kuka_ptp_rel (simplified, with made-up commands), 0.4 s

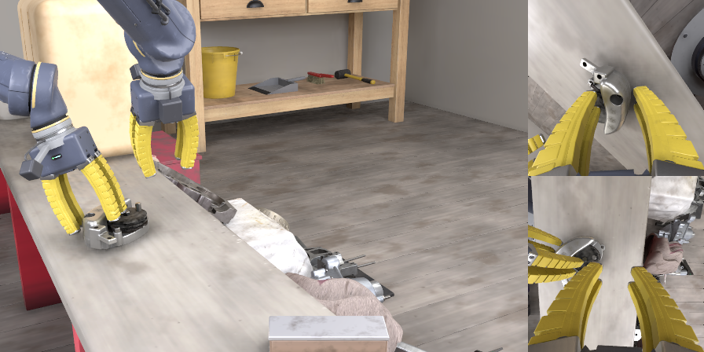R joints 68 24 -117 80 -104 45 -69, 537 -84 119, -6 30 -95, 92 39 7, 45. L joints 9 -7 -51 77 14 -87 158, 420 -115 33, 34 -4 -94, -92 19 -34, 57. Camera 661 -1144 441, 4 95 -31, 100 -4 -2

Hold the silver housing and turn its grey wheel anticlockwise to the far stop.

R: PTP_REL {A1 3.29, A2 0.97, A3 -0.47, A4 1.51, A5 2.54, A6 1.45, A7 -1.55}
R: GRIP(60.5)
L: PTP_REL {A1 -0.79, A2 -0.11, A3 1.09, A4 6.44, A5 2.67, A6 -7.36, A7 0.61}
L: GRIP(56.1)
